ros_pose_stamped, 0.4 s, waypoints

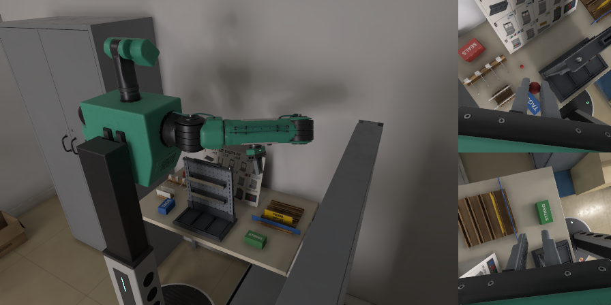R 458 -344 351, -27 -30 -91, -96 11 25, 22. L 420 160 382, 35 -33 -88, -71 -71 -1, 17. Base. Camera -706 -856 1149, 76 44 -48, 49 -87 -4
right_pose: {position: {x: 0.4582, y: -0.3441, z: 0.3508}, orientation: {x: 0.668, y: -0.715, z: 0.015, w: 0.206}}
right_gripper: {position: 0.0221}
left_pose: {position: {x: 0.4195, y: 0.1603, z: 0.3816}, orientation: {x: 0.895, y: -0.372, z: 0.229, w: 0.088}}
left_gripper: {position: 0.0166}
base: {forward: 0.0000, left: 0.0000, turn_left: 0.000}

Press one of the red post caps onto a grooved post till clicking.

right_pose: {position: {x: 0.4574, y: -0.3447, z: 0.3510}, orientation: {x: 0.668, y: -0.715, z: 0.015, w: 0.206}}
left_pose: {position: {x: 0.4054, y: 0.0918, z: 0.3980}, orientation: {x: 0.895, y: -0.376, z: 0.223, w: 0.087}}
left_gripper: {position: 0.0000}
